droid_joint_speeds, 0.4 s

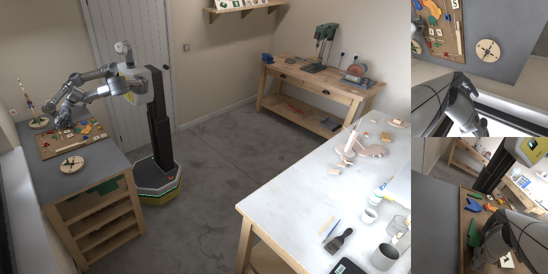R joints 59 53 -74 73 115 -88 -121, 579 -346 870, 0 -1 -100, -83 56 0, 13, tips 16 31 122, 18 73 123, 7 47 77, -11 44 68. L joints 110 71 -111 126 52 -60 -34, 690 267 1250, 81 51 -27, -10 58 81, 33, tips 14 -17 124, 17 -84 125, 7 -47 80, -11 -44 71. Torso joints 821. Base. Camera 750 1804 2081, -50 -63 -59, -78 62 0

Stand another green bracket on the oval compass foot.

[0.02, 0.04, 0.02, 0.05, 0.02, -0.02, 0.03, 1.00, 0.001, 0.003, -0.001, 0.001, -0.004, -0.001, 0.000, 0.000, -0.007, 0.000, 0.001, -0.012, 0.00, 0.00, 0.00, 0.00, 0.00, 0.00, 0.00, 0.69, 0.000, 0.000, 0.000, 0.000, 0.000, 0.000, 0.000, 0.000, 0.000, 0.000, 0.000, 0.000, 0.000, 0.000, 0.000, 0.000]
